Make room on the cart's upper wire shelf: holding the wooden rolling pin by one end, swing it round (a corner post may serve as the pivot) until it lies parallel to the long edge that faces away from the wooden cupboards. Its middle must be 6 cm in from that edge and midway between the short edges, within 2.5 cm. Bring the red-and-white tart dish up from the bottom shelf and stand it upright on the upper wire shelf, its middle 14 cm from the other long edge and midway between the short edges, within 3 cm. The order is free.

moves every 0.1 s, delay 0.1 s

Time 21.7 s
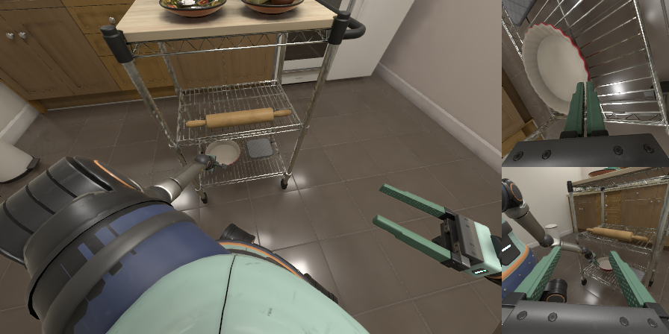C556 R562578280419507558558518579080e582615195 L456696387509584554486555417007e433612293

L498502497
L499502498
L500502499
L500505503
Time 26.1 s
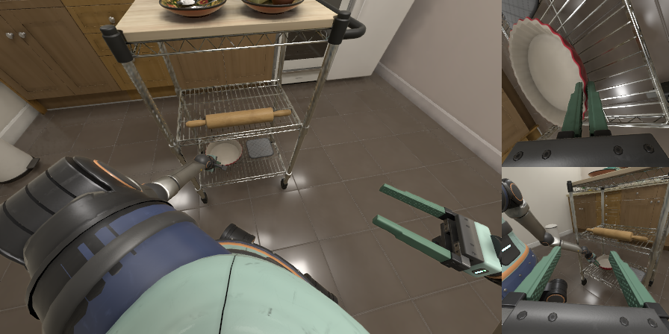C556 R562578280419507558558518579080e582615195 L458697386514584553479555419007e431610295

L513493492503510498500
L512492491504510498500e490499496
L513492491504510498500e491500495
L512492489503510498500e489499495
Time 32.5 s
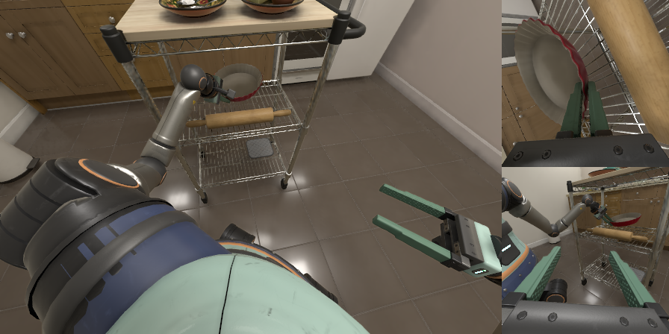C556 R562578280419507558558518579080e582615195 L479603401526570567478572434009e431600310

L491507504498501501500
L494508501498502501500
L495510500498502502500
L497511500499501502500
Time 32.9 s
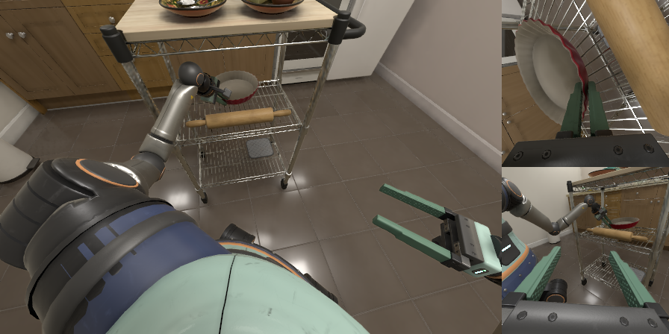C556 R562578280419507558558518579080e582615195 L475607403525576560474565429009e430598312

L497511500500501501500
L498510500
L499508500501500499500
L500506500501500500500
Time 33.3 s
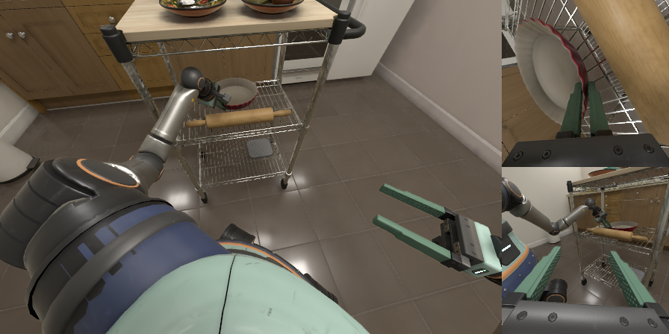C556 R562578280419507558558518579080e582615195 L474613403524578557471562427009e429598312

L501502500
hold
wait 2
L500497500
hold
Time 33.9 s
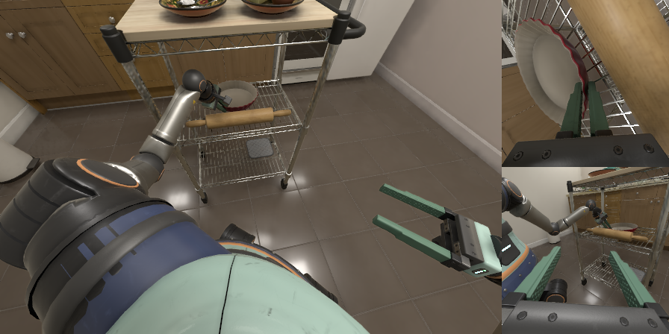C556 R562578280419507558558518579080e582615195 L474615403523579557471561427009e429598311

L500496500
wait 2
L500496501
hold
L501498501500500500510
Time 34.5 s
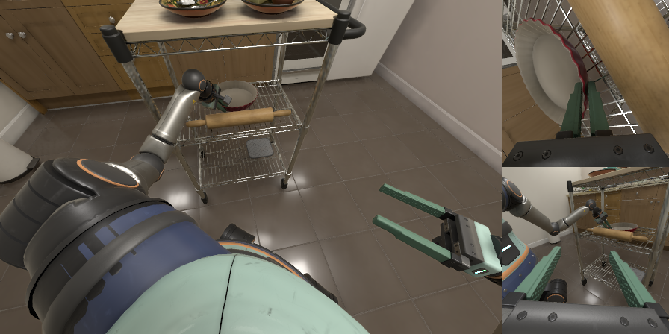C556 R562578280419507558558518579080e582615195 L474615403523579556471561426009e429598312

L501499500500500500503e503502500
L500499500502500499509e502504496
L500503499
hold
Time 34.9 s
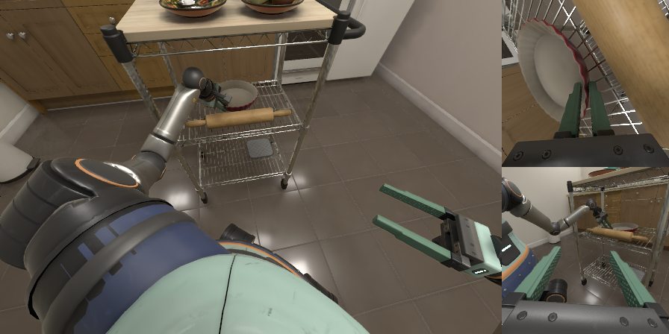C556 R562578280419507558558518579080e582614195 L474614404523579557471561426013e430598312

hold
hold
hold
L500500499
L499495496501500500500
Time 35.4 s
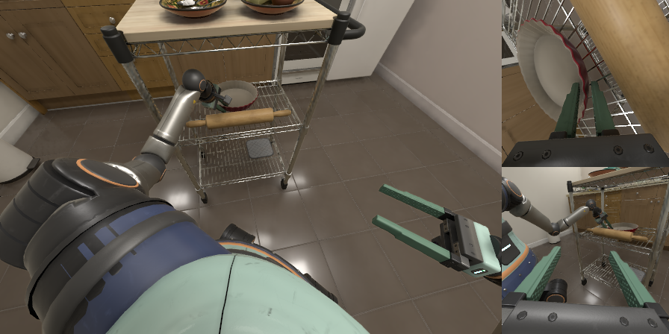C556 R562578280419507558558518579080e582615195 L474615403523579557471562427018e430599312

L498490494502500499500
L498486492504500498500
L500484490505500498500
L504481489505501498500
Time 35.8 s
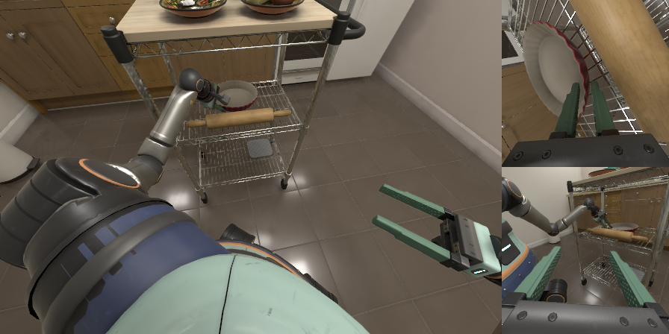C556 R562578280419507558558518579080e582615195 L474611401525577560472564429018e428599310

L507479489505501499500
L511476488506501499500e502503498
L515474487506501498504
L519473483506501497500
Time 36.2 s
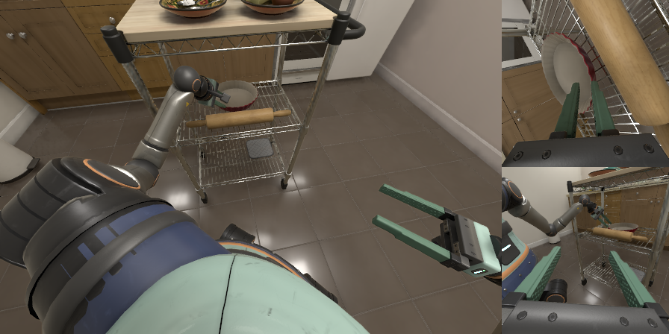C556 R562578280419507558558518579080e582615195 L476602396527571566472571435018e427600308

L521473479505502498505
L520481473503504498500e505504499
L519490466501505498508e503508493
L515502462498506497500e498510486
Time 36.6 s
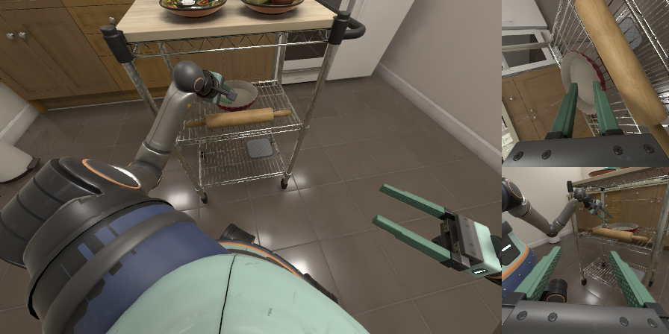C556 R562578280419507558558518579080e582615195 L485591386531564570473576441024e428601308

L511510461496506497511e495510481
L508512464497506498500e495510480
L506508470498504498507
L505504479499503499500
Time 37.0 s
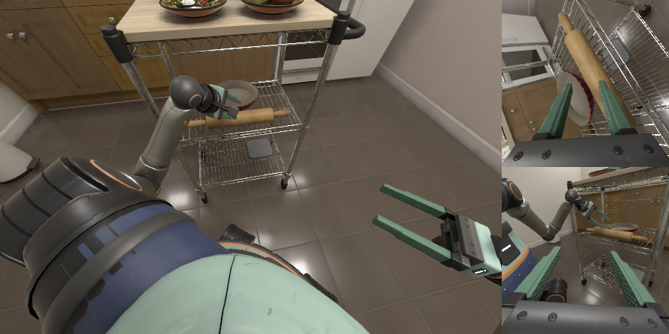C556 R562578280419507558558518579080e582615195 L490594370540565565471576442043e427606300

L504501486500502499500
L503500493
hold
hold
